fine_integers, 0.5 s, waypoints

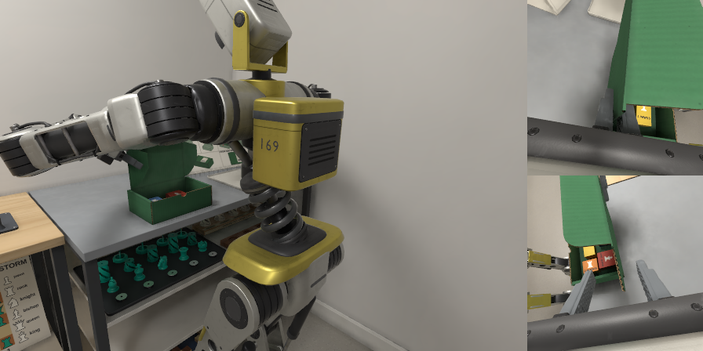R 531 -149 1026, -1 67 -74, 100 -1 -2, 59. L 525 73 954, -3 -77 -64, -100 1 4, 7. Base. Camera -428 494 1217, 65 -71 -29, -73 -68 3
53091,-14893,102623,-18039,-17710,-6686,5948,52529,7269,95382,16965,-16848,7517,719,0,0,0

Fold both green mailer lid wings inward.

59118,-18313,101172,-16764,-18287,-9886,5948,52539,7259,95384,16970,-16839,7507,43,0,4,1
